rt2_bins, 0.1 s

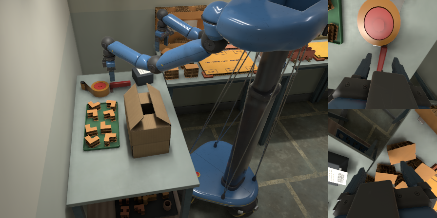R 672 -67 143, 0 0 -100, 18 -98 0, 94. L 668 367 98, 0 0 -100, 85 -53 0, 57. Base. Camera -502 1139 1048, 51 -55 -66, -71 -70 3

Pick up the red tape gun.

0 128 128 126 128 128 128 0 128 128 126 128 128 128 101 128 128 128
